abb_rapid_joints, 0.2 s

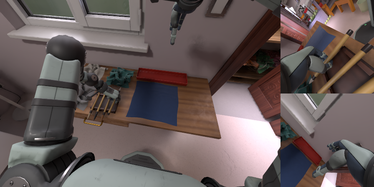R joints 152 2 61 70 72 -33 -23, 527 -31 1219, 0 0 -100, 100 0 0, 81, tips 13 -10 103, 18 89 104, 3 90 105, -11 90 102. L joints 117 5 -31 98 -66 -21 -85, 437 230 824, 1 0 -100, 0 100 0, 0, tips 12 -36 102, 18 -42 104, 3 -44 104, -10 -44 102. Torso joints 688. Base. Head 10 55. Camera 126 14 1411, 56 10 -82, 17 -98 0
T_ROB_R: MoveAbsJ [151.6,2.1,60.6,70.1,71.7,-32.6,-23.2], vmax, fine, tool0;
T_ROB_R: g_MoveTo 80.6;
T_ROB_R: Set_thumb [12.5,-10.3,103.3];
T_ROB_R: Set_index [17.8,89.0,104.3];
T_ROB_R: Set_middle [3.3,89.6,105.3];
T_ROB_R: Set_ring [-10.6,89.9,102.2];
T_ROB_L: MoveAbsJ [117.0,5.1,-30.7,97.9,-65.8,-20.9,-85.4], vmax, fine, tool0;
T_ROB_L: g_MoveTo 0.0;
T_ROB_L: Set_thumb [12.3,-35.5,101.9];
T_ROB_L: Set_index [17.7,-42.2,104.4];
T_ROB_L: Set_middle [3.4,-43.8,103.7];
T_ROB_L: Set_ring [-9.8,-43.6,101.5];
Set_torso [688.4];
Set_base [0.0,0.0,0.0];
Set_head [10.0,55.1];

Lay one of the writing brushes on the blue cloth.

T_ROB_R: MoveAbsJ [151.7,2.2,60.6,70.2,71.7,-32.5,-23.1], vmax, fine, tool0;
T_ROB_L: MoveAbsJ [118.3,4.9,-31.1,98.6,-66.1,-21.6,-85.1], vmax, fine, tool0;
T_ROB_L: Set_thumb [14.3,-42.6,99.9];
T_ROB_L: Set_index [17.1,-36.5,102.1];
T_ROB_L: Set_middle [3.4,-41.7,103.7];
T_ROB_L: Set_ring [-9.8,-43.5,101.5];
